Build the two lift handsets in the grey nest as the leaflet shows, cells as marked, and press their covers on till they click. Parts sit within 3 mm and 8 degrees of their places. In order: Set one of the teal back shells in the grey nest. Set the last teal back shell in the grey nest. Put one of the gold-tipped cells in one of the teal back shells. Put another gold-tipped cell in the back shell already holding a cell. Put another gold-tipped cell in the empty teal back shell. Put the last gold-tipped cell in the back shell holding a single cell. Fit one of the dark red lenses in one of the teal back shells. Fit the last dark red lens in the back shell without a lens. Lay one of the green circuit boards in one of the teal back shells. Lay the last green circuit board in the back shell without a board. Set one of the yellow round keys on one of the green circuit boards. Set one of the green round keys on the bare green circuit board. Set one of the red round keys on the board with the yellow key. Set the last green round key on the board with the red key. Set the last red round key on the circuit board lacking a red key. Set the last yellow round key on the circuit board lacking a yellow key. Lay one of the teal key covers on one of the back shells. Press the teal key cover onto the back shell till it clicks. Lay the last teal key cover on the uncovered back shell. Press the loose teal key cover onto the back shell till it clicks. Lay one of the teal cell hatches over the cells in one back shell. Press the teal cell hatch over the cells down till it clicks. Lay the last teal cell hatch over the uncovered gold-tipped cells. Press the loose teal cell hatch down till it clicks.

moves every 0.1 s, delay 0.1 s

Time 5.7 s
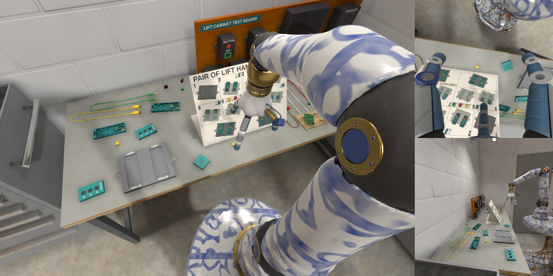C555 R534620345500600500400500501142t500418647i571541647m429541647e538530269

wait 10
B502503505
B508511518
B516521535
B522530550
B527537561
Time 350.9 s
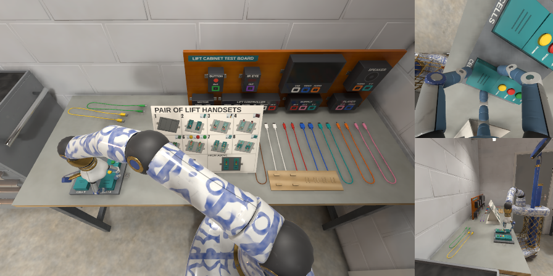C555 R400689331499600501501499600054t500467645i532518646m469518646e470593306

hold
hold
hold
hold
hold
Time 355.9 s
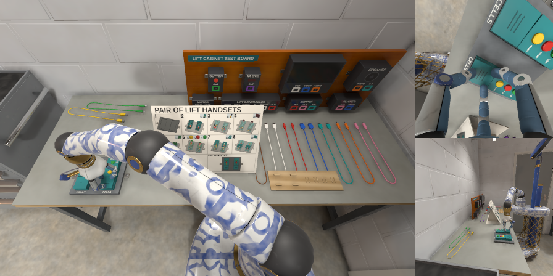C555 R399686332500600500501500600031t500476647i521512647m479512646e470593306

R501506500
R501508500t500500499
hold
R500508500
Ri501501500
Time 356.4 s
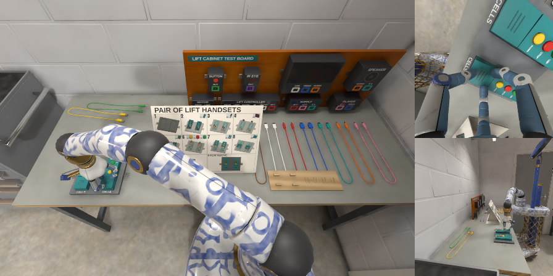C555 R399687332500600500501500600032t500475646i520512646m479512646e470593306

Rt500502500i497498499m503499500
Rt500505498i492496497m507496497
Rt500508498i489494496m511494496
hold
R501507502500499500500t500506498
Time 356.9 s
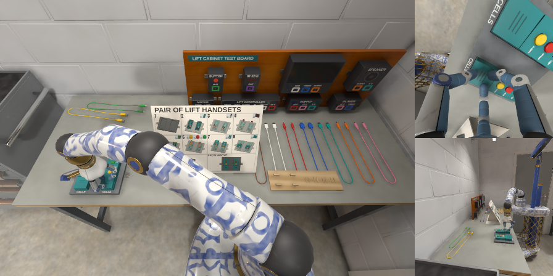C555 R399687332500600500501500600018t500479645i513508643m486508643e469594306

R501508502t500504500i501500501m500500501
R501510503t500496502i511506504m490506504
R501512503t500494504i512507505m489506505
R501513503i513507505m488507505
R499501501500500500500t500494504i512507505m488507505
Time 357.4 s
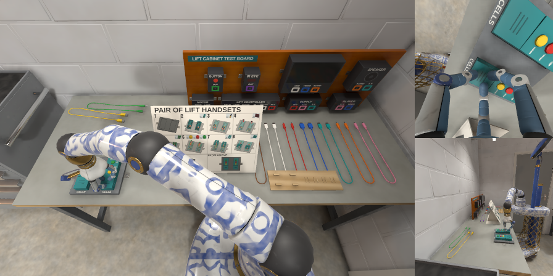C555 R399687332499600499500501600020t500479645i515508644m486508644e469594307

Ri511507504m488507504
Rt500494502i509506503m490506503
Rm492506503
hold
R501505500t500497501
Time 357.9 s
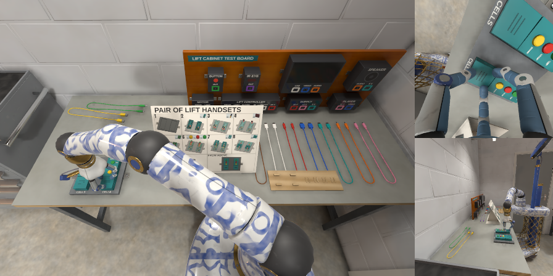C555 R399687332499600499500501600035t500474647i523513647m478512646e470594306

R502511500500500499500t500498501i504502502
R502517500
R503518500500500499500t500499501i503501502m494504503
Rt500499500
R502518500500500498500i502500502m495503503
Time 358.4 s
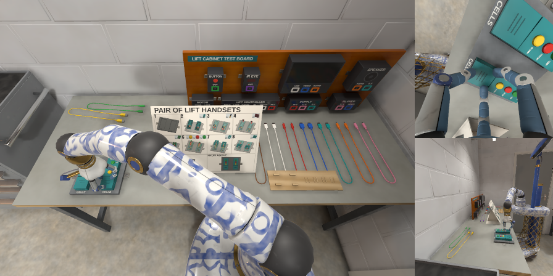C555 R398687332499600500500500600035t500474647i523514647m478513646e469594306

Rt500500501
Rt500501500
R503518500i501500501
Rt500501500i501499501
Rt500502500i500499501
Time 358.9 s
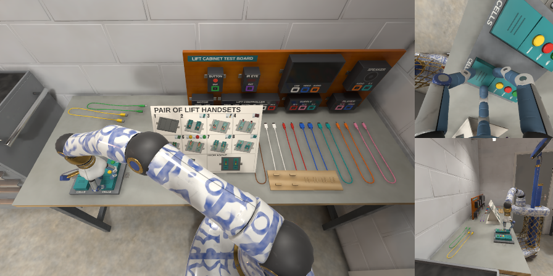C555 R398687332499600501500499600035t500474647i523514647m478512646e469594306

Rm496503503
Rt500503500i499498501
R502517500t500501500i501499501m494505503
R502508500t500501500m493505503
R502499500t500500499
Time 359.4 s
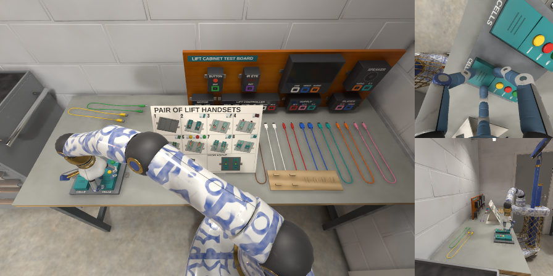C555 R398687332500600500500500600035t500474647i523514647m478512646e469594306

R502492500t500499500
R502486500t500498500i502500501m492505502
R501478500t500492500i505504499m495502499
R500471500t500487500i510507499m494503498
R500468500t500486500i512508499m492504498
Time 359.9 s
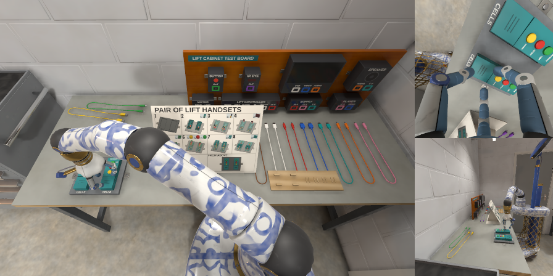C555 R400679332500600500500500600048t500469647i527515647m470518648e471590305

R500468500
R500468500m496502499
R500468500t500498500
R500469500
R500471500
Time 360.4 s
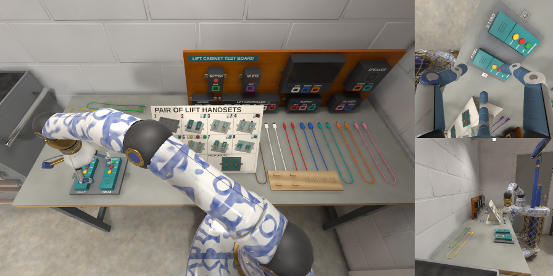C555 R399662332500600500500500600069t500457647i537521647m463521647e473582304

R500478500
R500486500
R500493500
R500498500
hold
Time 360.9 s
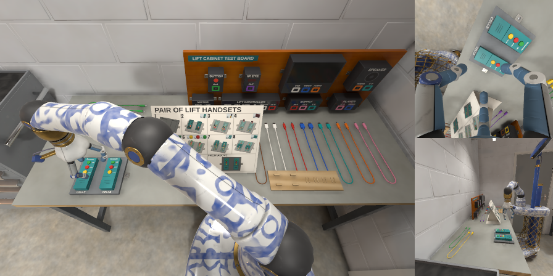C555 R399653332500600500500500600070t500457647i537522647m463522647e474578302

hold
hold
hold
hold
hold
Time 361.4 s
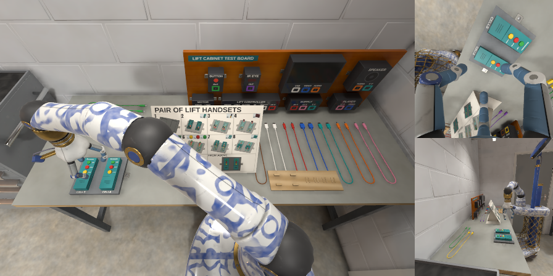C555 R399654332501600500500500600070t500457647i537522647m463522647e474578302

hold
hold
hold
hold
hold
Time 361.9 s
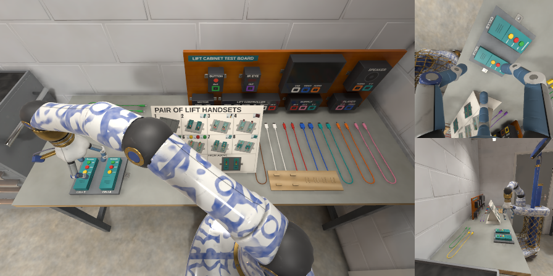C555 R399654332501600500500500600070t500457647i537522647m463522647e474578302

done
